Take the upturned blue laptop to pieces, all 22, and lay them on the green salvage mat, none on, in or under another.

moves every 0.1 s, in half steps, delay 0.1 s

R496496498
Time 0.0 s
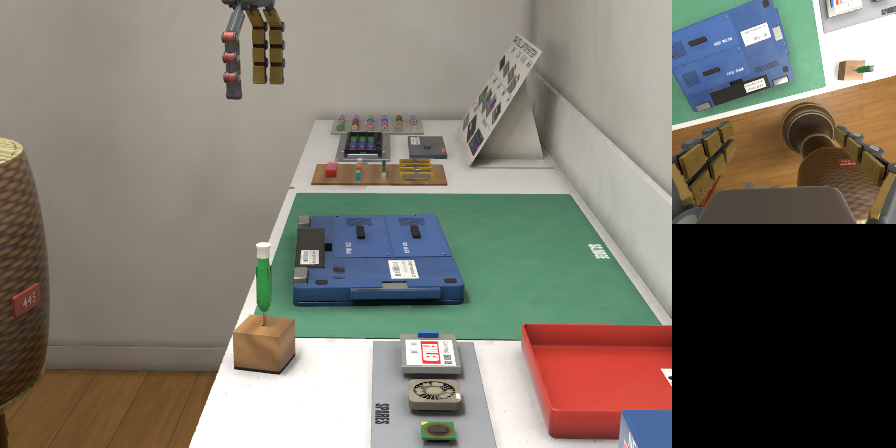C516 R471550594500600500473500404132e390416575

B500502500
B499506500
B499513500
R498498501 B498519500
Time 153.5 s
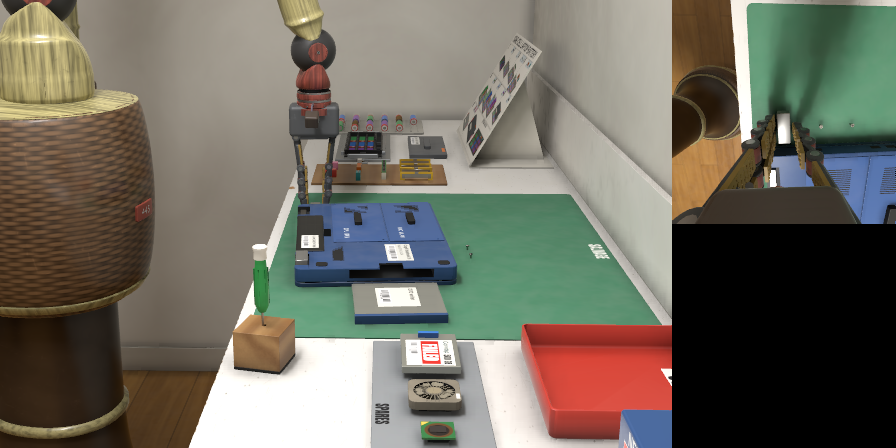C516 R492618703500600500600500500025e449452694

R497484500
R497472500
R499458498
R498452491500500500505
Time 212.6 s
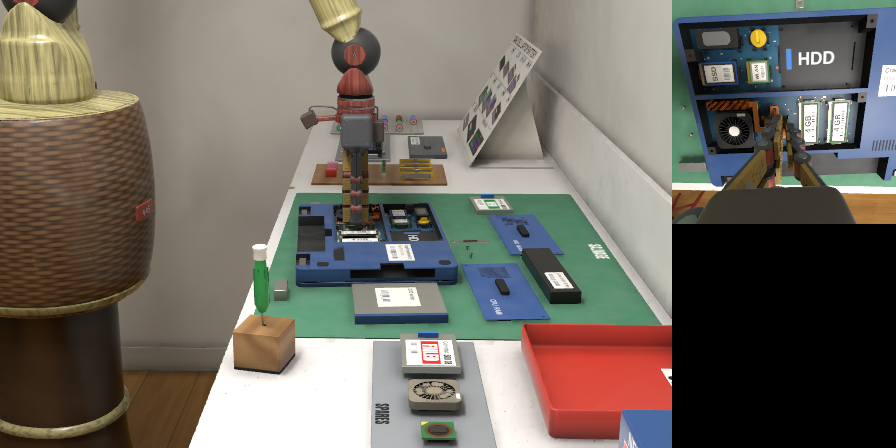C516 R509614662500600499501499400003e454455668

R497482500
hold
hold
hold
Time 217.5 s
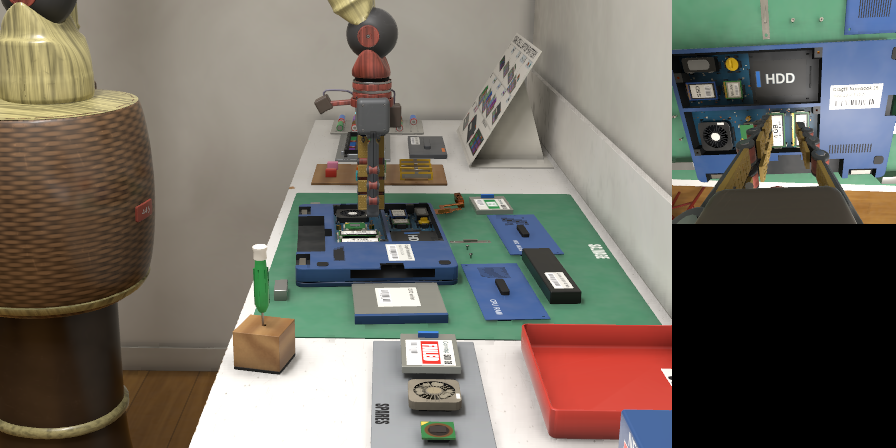C516 R515606647501600500501500400034e452452660

R483514480
hold
hold
hold
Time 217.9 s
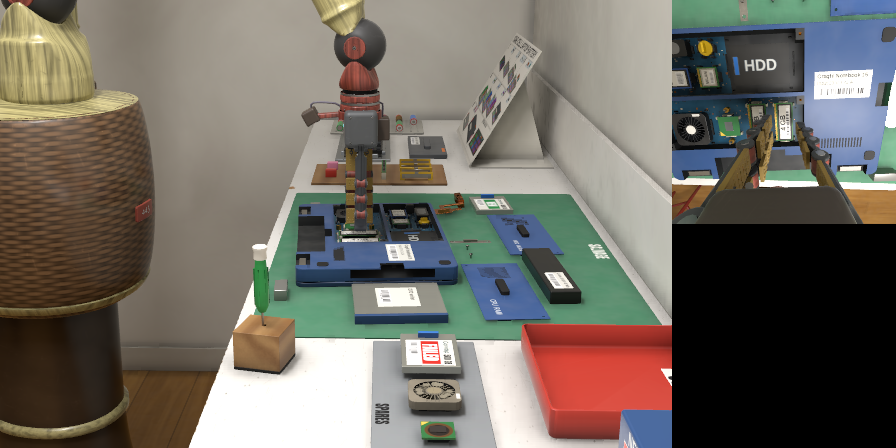C516 R510609641500600500501500400034e452453657

hold
R497512497
R499526496
R497532497
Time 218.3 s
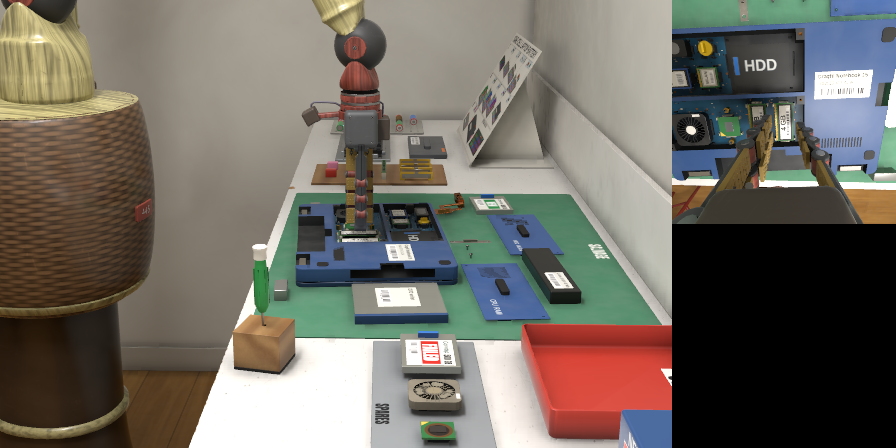C516 R510610641500600500501500400034e452454657

R499522498
R496514498
R497504500
hold
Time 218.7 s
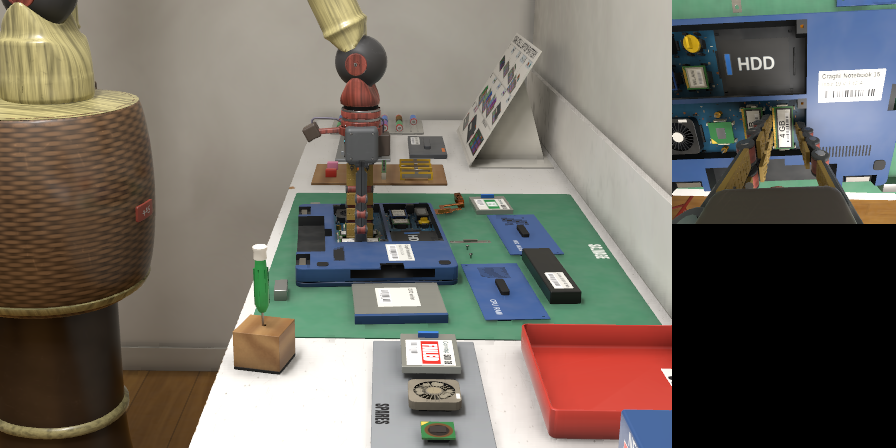C516 R510616641500600500501500400034e455458656

hold
hold
R499498498502500499486
hold
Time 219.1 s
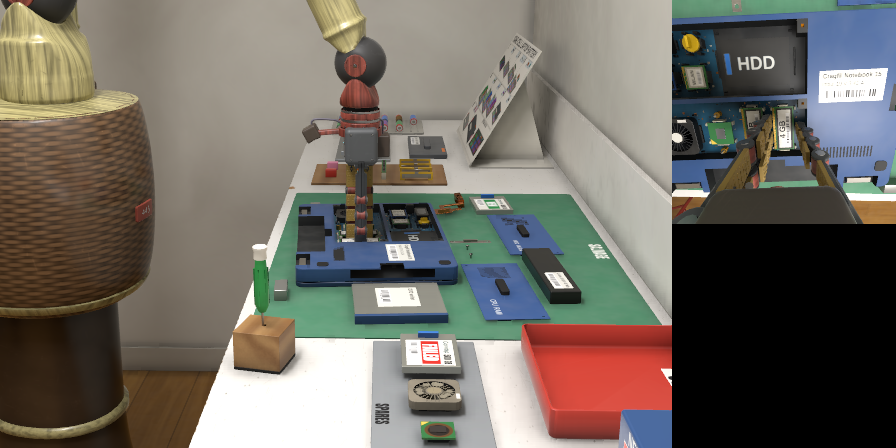C516 R510616641500600500501500400034e455458656

hold
hold
hold
hold
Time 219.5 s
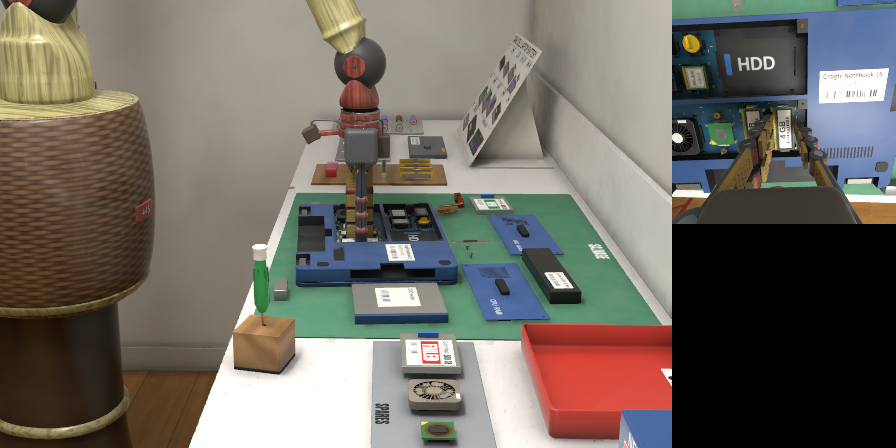C516 R511616641500600500501500400030e455458656

hold
hold
hold
hold
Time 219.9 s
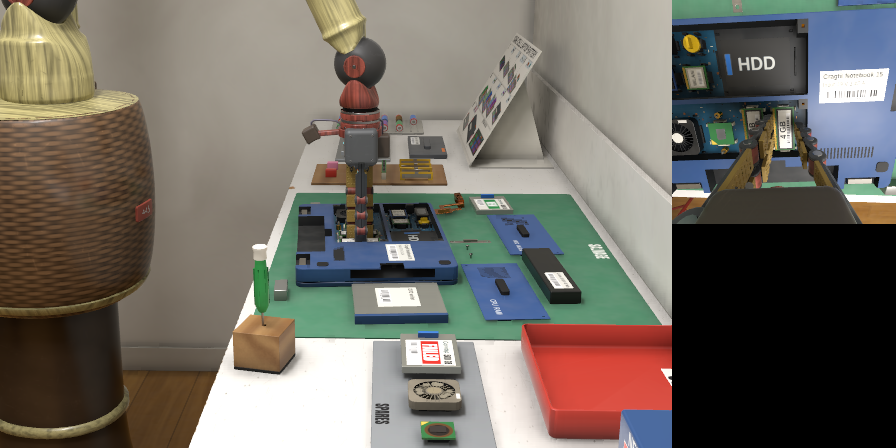C516 R511616641500600500501500400029e455458656

R497494497
R497488497
R497482497
R496474498
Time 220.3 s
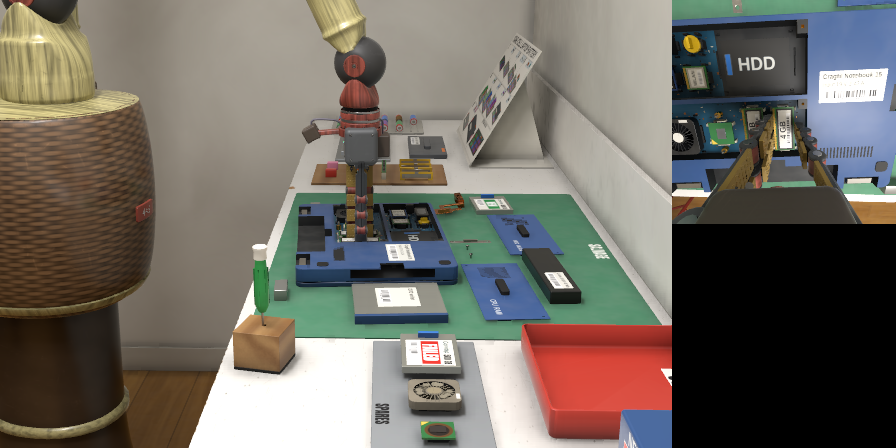C516 R511615641501600500501500400029e455458656

R494482500
hold
hold
hold
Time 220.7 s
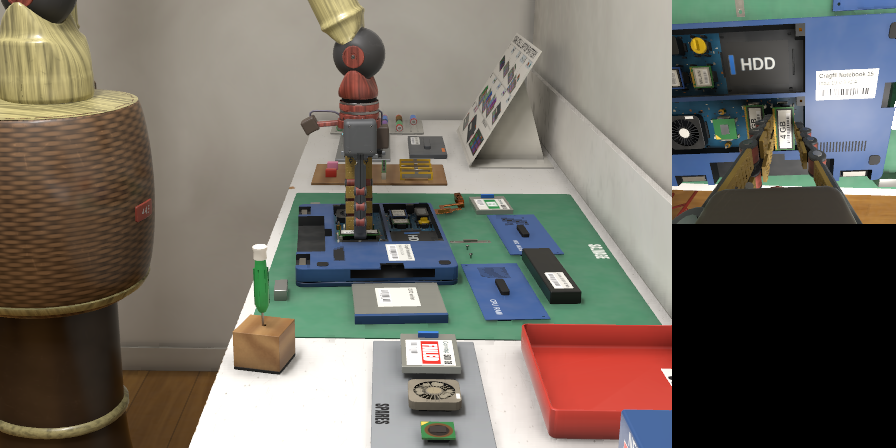C516 R510613641500600500501500400029e453455656

R499496498
hold
R497488500
R496480495
R492468475
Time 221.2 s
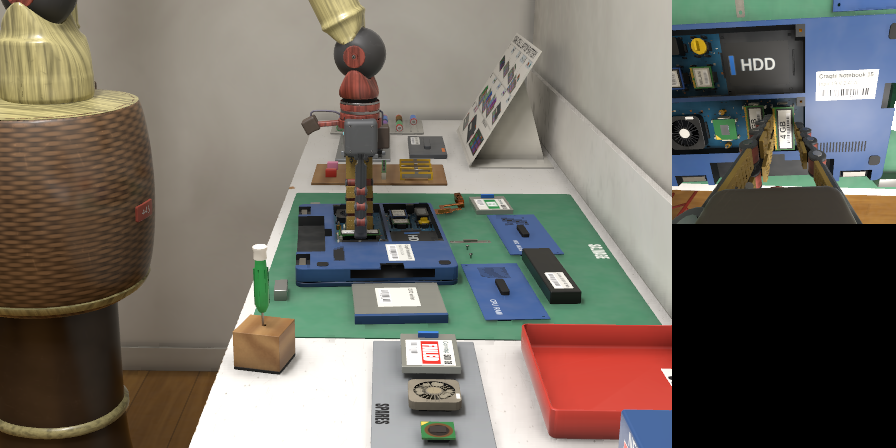C516 R510612641500600500501500400029e453455656

R484464451
R475470426
R469480410
R467488399
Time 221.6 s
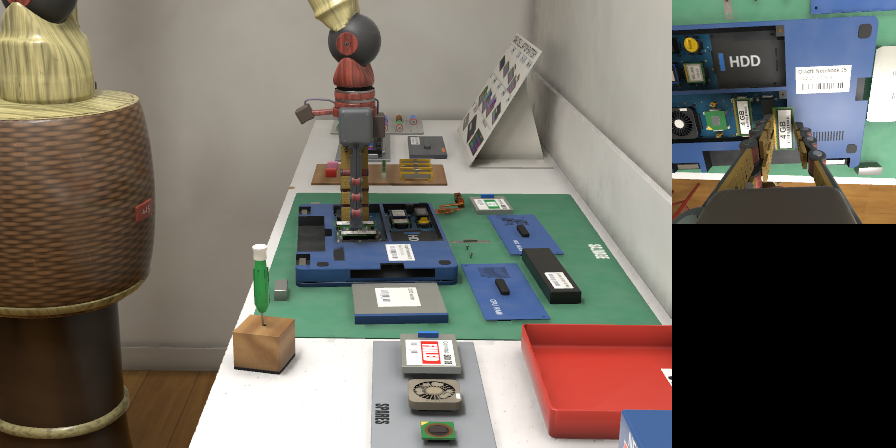C516 R508606632501600500501500400029e449451652

R468492396498502501500
R465498395
R465502395
R464510398
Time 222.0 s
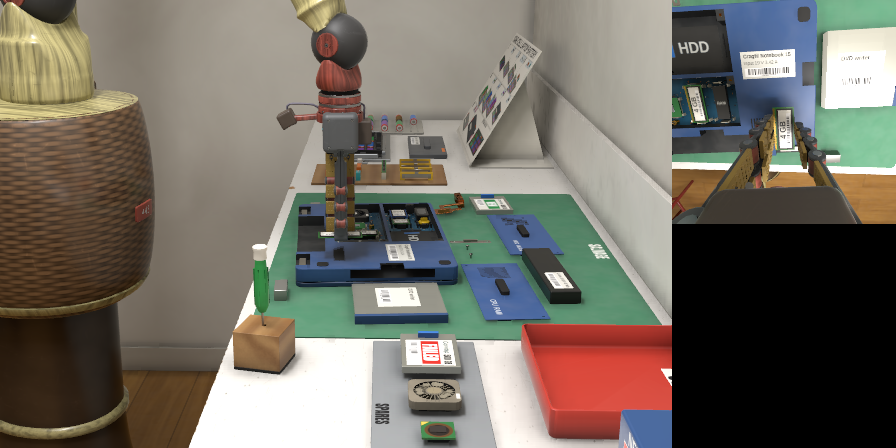C516 R501605611500600501500501400029e444451640

R468516406
R476526423
R480534443
R488542471
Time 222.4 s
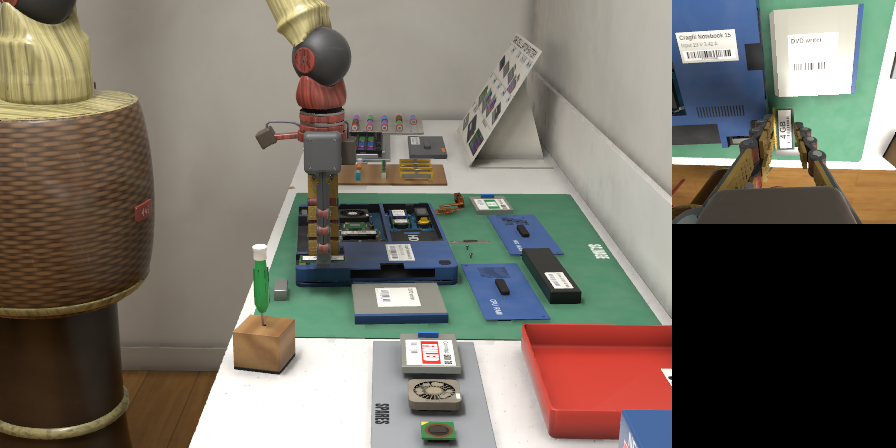C516 R494609591500600501500501400029e442456628

R496544493
R500538503
R500528506499500498510
R500516503499500498507
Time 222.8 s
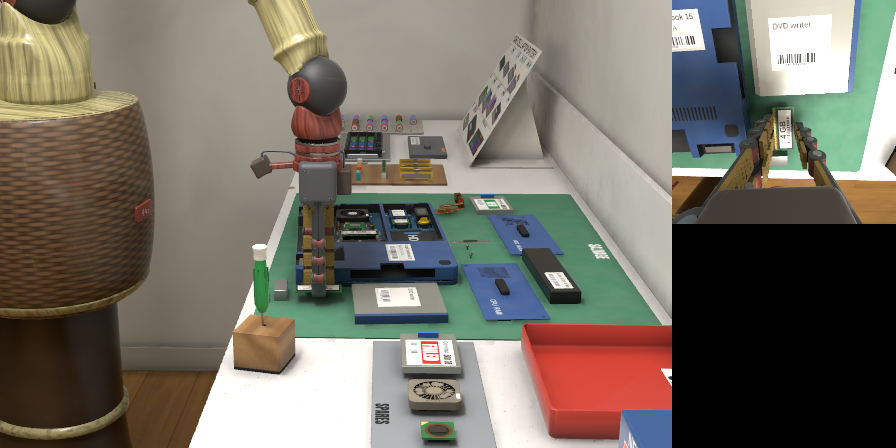C516 R493618587500600500500500400029e444463624

R498506501
hold
hold
hold
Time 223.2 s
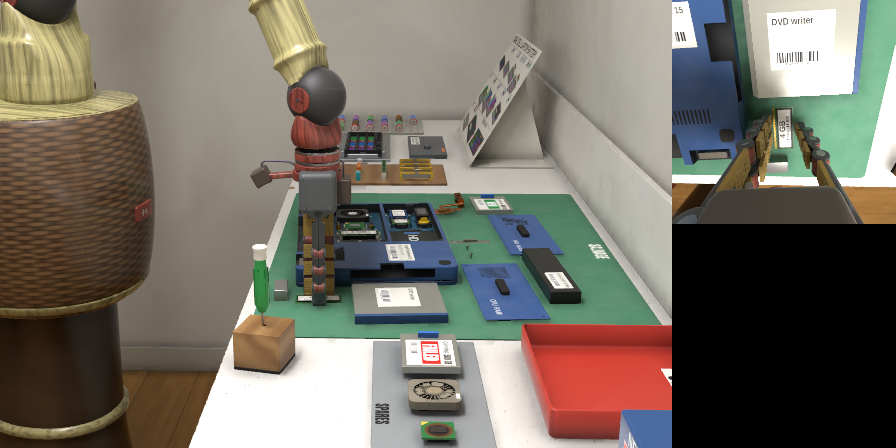C516 R493621587500600500500500400036e445464624

hold
hold
R498488501
R498478501
R498464501
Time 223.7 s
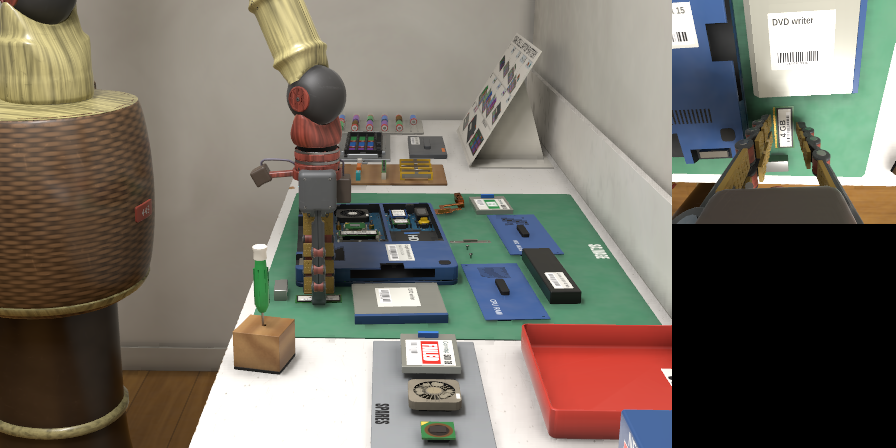C516 R493620587500600500500500400036e445464624

R498458504
R498456504
R501456507
R505456530
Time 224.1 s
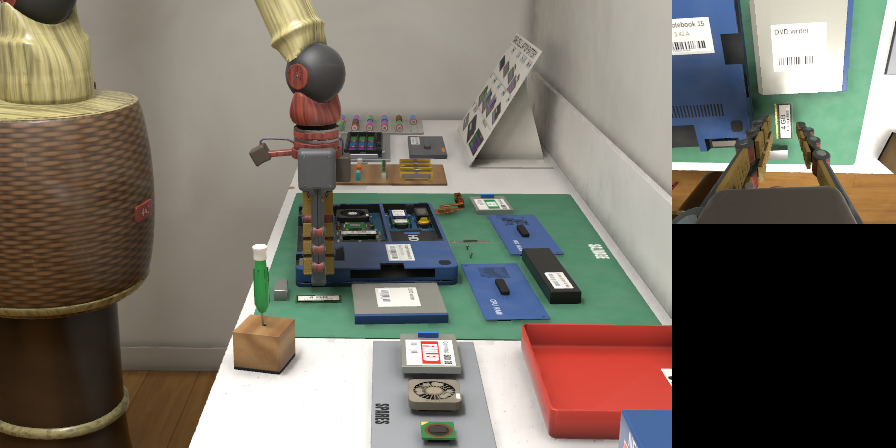C516 R493612587500600500500500400036e442459626

R514458559
R520468586
R524478598
R524486604
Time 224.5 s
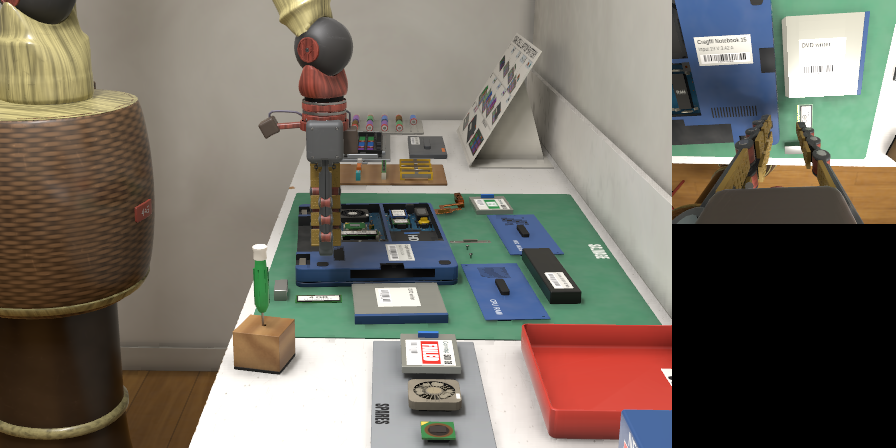C516 R497605600500600499500499400036e441452633

R525492605
R527494607
R525498608
R525500608
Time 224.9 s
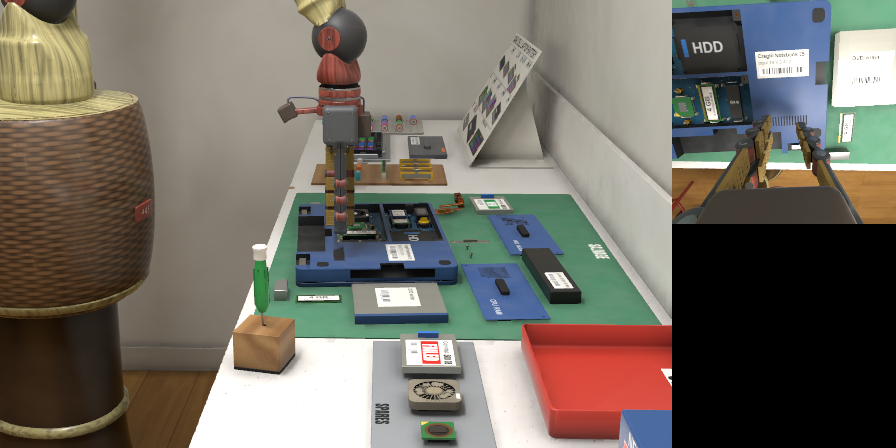C516 R502604622500600499500499400036e444449646

R525502605
R524508598
R521514588
R514520568503498500500
